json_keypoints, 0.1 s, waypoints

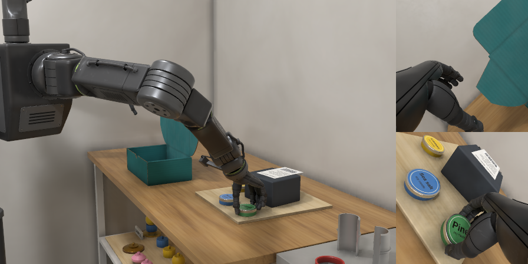R 445 -445 27, 0 0 -100, 100 -4 0, 50, tips 12 8 105, 18 71 106, 3 71 105, -11 67 102, -24 68 92. L 639 229 221, 47 -31 -83, -69 46 -56, 72, tips 13 3 105, 18 -82 105, 3 -82 105, -10 -82 102, -23 -81 89. Base. Camera -516 -1253 464, 69 70 -18, 72 -70 -1
{"right": {"points": [445.1, -445.3, 146.8, 410.2, -444.0, 26.8, 480.1, -446.5, 26.8], "thumb": [12.5, 8.4, 104.8], "index": [17.7, 71.2, 105.8], "middle": [3.0, 70.9, 105.1], "ring": [-10.6, 66.5, 102.2], "little": [-23.5, 67.8, 91.9]}, "left": {"points": [582.9, 266.4, 320.7, 607.0, 249.9, 195.6, 670.6, 207.8, 247.2], "thumb": [12.7, 3.1, 104.8], "index": [17.6, -81.6, 105.1], "middle": [3.4, -81.5, 105.2], "ring": [-10.4, -82.2, 102.1], "little": [-23.5, -81.3, 89.3]}, "base": [0.0, 0.0, 0.000]}

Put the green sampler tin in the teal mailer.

{"right": {"points": [445.6, -446.1, 165.9, 419.2, -444.8, 45.8, 472.7, -446.6, 46.0], "thumb": [15.8, 48.2, 92.6], "index": [17.0, 48.0, 101.5], "middle": [3.8, 55.0, 102.0], "ring": [-10.6, 63.5, 102.2], "little": [-23.5, 64.7, 92.0]}, "left": {"points": [583.7, 265.8, 320.8, 607.1, 250.3, 195.4, 671.3, 208.1, 246.4], "thumb": [12.9, 3.3, 104.8], "middle": [3.4, -80.7, 105.2], "ring": [-10.5, -82.3, 102.2], "little": [-23.7, -83.2, 88.8]}, "base": [-0.2, -0.7, 0.001]}
